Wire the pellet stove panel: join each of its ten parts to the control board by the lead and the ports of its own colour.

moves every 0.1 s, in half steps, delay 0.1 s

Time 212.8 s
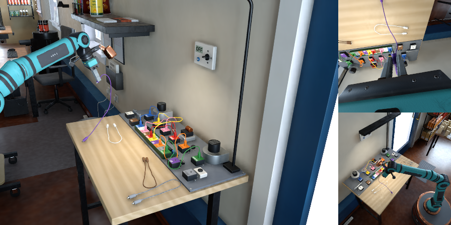C523 R406619639534591523443500582012

R540360464536480457500
R542372440538478458500
R543392414540478458500
R540428385539478462500
R535468364536478466500
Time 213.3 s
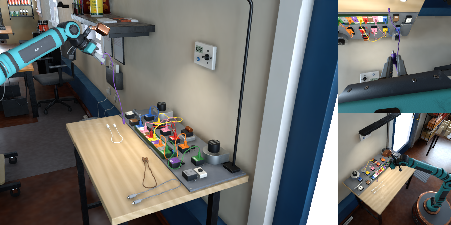C523 R415592629554567552430500572012

R534518358526480476500
R531560365517482485500
R525602397509486493500
R522632429
R528648454500496500500
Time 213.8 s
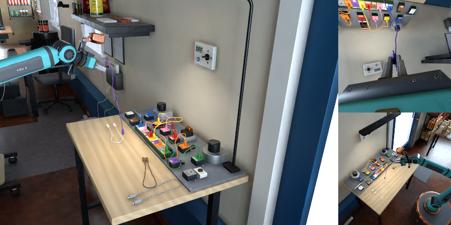C523 R421601602553549569421500561012

R542650467
R567638465
R590622456
R612604448
R625588444
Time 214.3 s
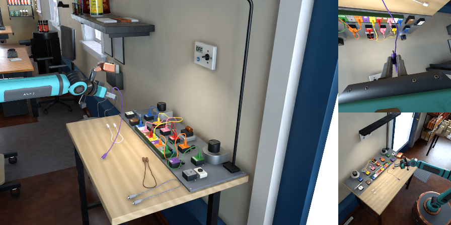C523 R435631593552549570420500560012

R634576441
R638566440
R638558438
R640556436
R640556436
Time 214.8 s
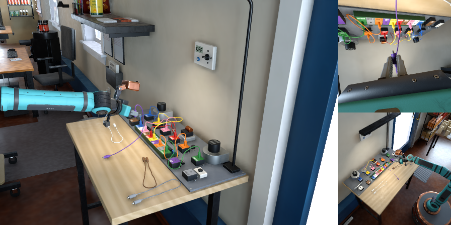C523 R464647580552549570420500560012

R640556438
R638562440
R636566442
R631576443
R620584447
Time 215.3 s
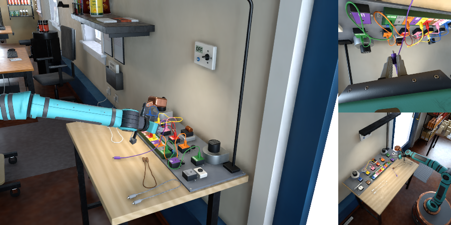C523 R494661567552549570420500560012

R590586460
R557580473
R526558488
R509538493
R500518498
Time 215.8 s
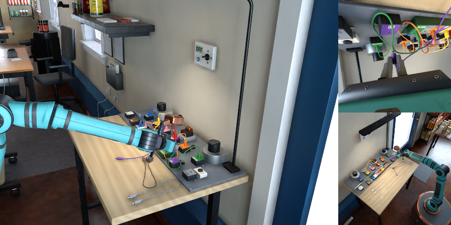C523 R511678560553549570420500560012

hold
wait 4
R496496501
hold
R494496501
hold
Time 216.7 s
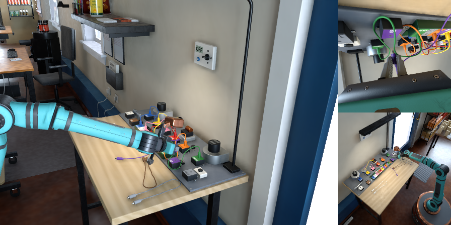C523 R511680560553549569420500560012

hold
hold
R509496493
R518498487
R521508485
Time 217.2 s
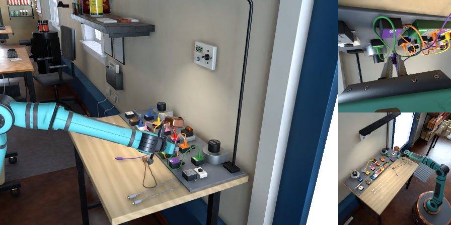C523 R511680560553549569420500560012

R514520488
R505532493
R501540496
R496540501
R493532505
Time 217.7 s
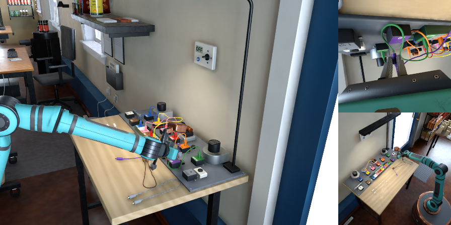C523 R514686558553549569420500560012

R484518510
R477506514
R473498516
R475496516
hold
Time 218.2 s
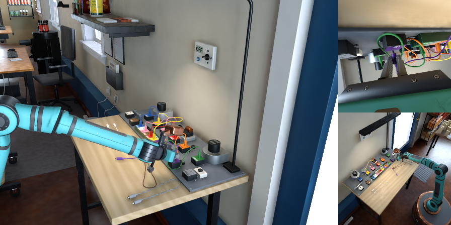C523 R511690560553549569420500560012

hold
R500496498
R505494495
hold
R503498496
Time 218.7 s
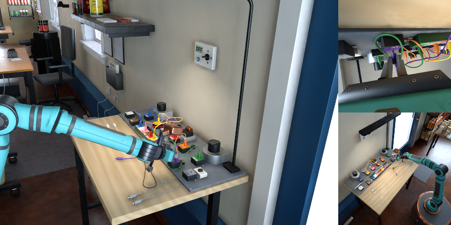C523 R510690561553549569420500560012

R498502500
R498506500
R498508500
R498508500
hold
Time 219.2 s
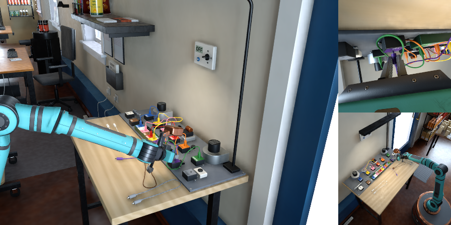C523 R510691560553549569420500560012

hold
hold
R500510502
R500514502
R500520502
R500522502
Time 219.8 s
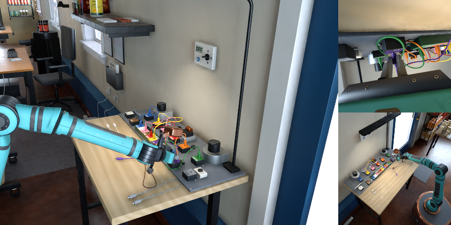C523 R510692560553548570420500560012

hold
hold
R500504502
R498496500
R498494500
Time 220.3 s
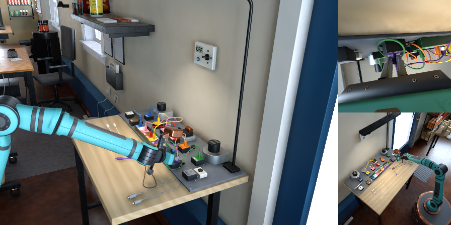C523 R510693560553548570420500560012

hold
hold
R498494500500500498510
R498494500502500498508
hold
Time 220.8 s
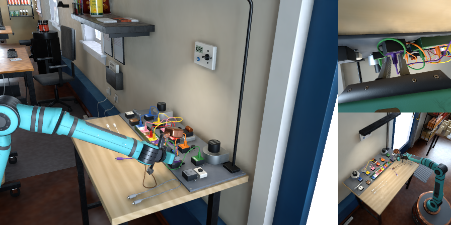C523 R511693560553549569420500560021

R498496500500500500500
R496494499
R486480489
R473466481
R452456482493506505500
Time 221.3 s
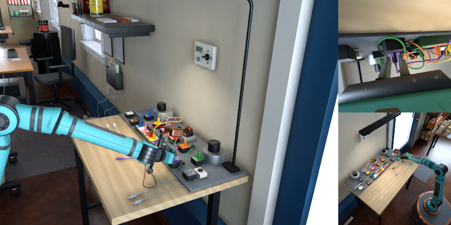C523 R510691559553549570420500560020

R435456489486512512500
R429468500476518520500
R432480507471522526500
R439492512469526529500
R441498512469528529500
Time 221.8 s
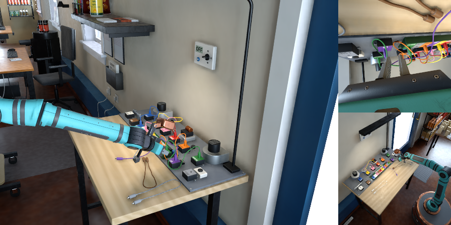C523 R497685559552564556427499568020

R439500512468528531500
R437500514470530535500
R437504514469530539500
R437506514471532540500
R435508513473532542500
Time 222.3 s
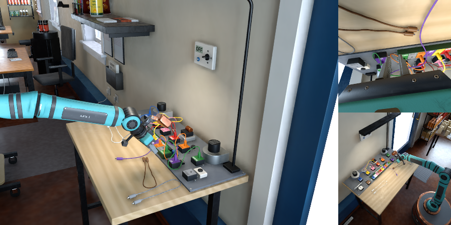C523 R484686562541586529443499582020

R435508515475532542500
R434510517476530545500
R434512519478530545500
R434514519482530548500
R434514519484530548500
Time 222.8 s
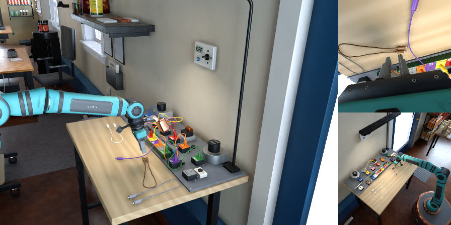C523 R470688566515599506465500594020

R434514519486530548500
R436514522488530549500
R436518522491530551500
R436518520494528550500
R436522520497524544500
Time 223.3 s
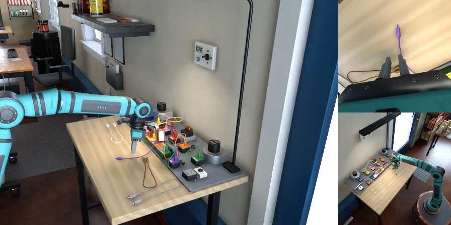C523 R458692570483599497485500599020

R438522518498518534500
R451522514501512520500
R466520509
hold
R491504503
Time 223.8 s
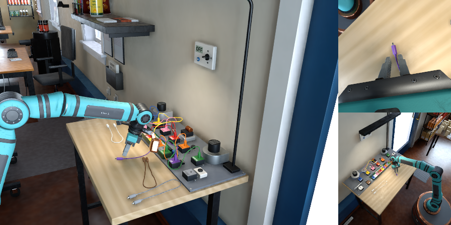C523 R446697573461592499498500600020

hold
hold
hold
R484504499
R472514499
R465524500
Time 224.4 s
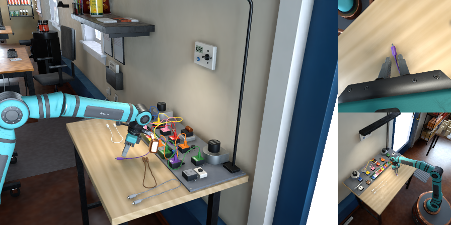C523 R446698573461592499498500600020

R470528499500500502500
R480526499
R488518498
hold
R496502499
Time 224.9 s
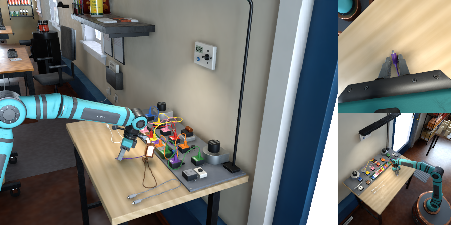C523 R441704573460592499498500600020

hold
R498498500500500498480
hold
hold
hold
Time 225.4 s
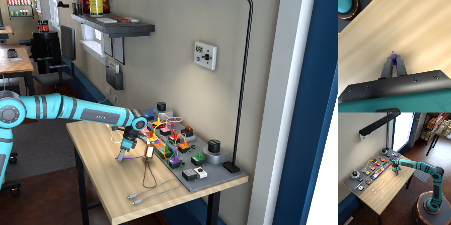C523 R440704573461592499498500600012

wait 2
R504476501
R510452502500500498500
R521418508500498490500
R530394513500496478500
R540370525502492462500
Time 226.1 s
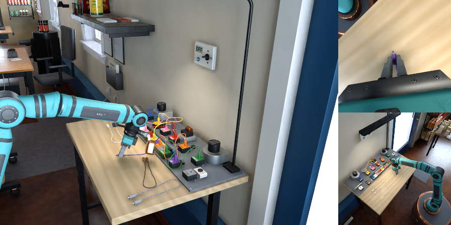C523 R442698574462593499498500600012

R545358532504490452500
R548350541505488446500
R552350543506488442500
R557352548506488442500
R558356550508488442500
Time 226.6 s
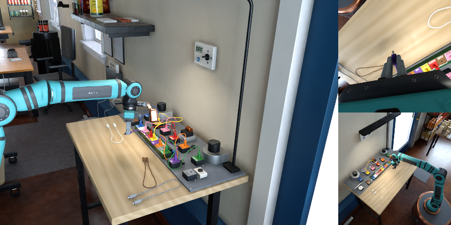C523 R453668581495600500490500600012

R568362556510488443500
R579372562510486441500
R596392569512486441500
R609418577512488441500
R622458583514488441500
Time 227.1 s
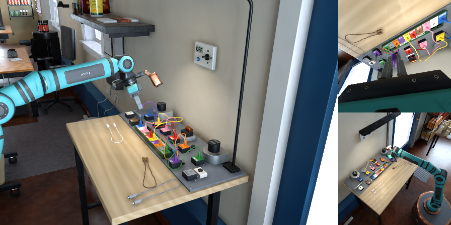C523 R469640593537593507481500598012

R627498586516488442500
R619544579516486442500
R601582566518488444500
R568604544517490448500
R538614527516494454500
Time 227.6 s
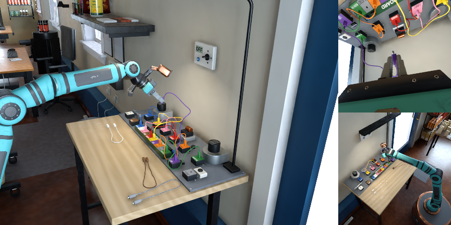C523 R495640609570568520473501596012

R511606510513496462500
R492594501509496469500
R475584492508496475500
R458586483507498481500
R447588477504500487500
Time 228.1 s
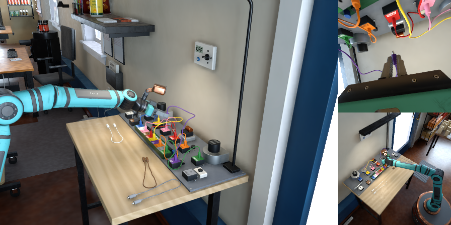C523 R498662612586543527470500595012

R440580472503500492500
R446564471
R459544477
R474524485
R487510494
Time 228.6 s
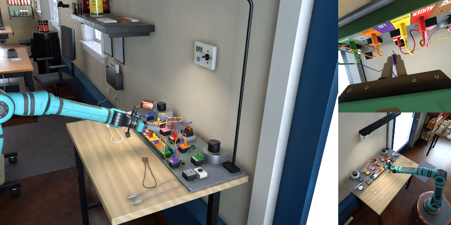C523 R488678607588537529469500595012

R494502497
hold
hold
hold
hold
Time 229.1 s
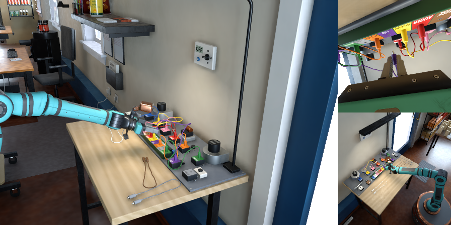C523 R486680606588537528469500595012

hold
R500498498
hold
hold
hold
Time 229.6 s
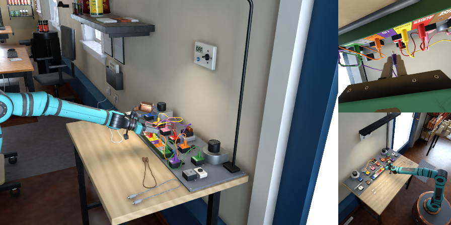C523 R486680606588538528469500595012

R498510500
R496526499500500498500
R498538500
R498542500
R498534498
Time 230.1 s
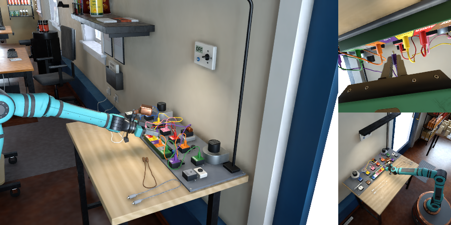C523 R486685606589537528469500595012

R496526497
R496518497
R498514500
R498512500
R498510500
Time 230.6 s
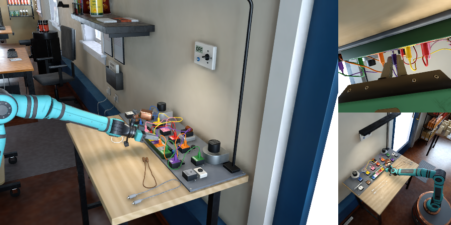C523 R486691606589537528469500595012

R498506500
hold
hold
R500508500
R500514500
R500518500
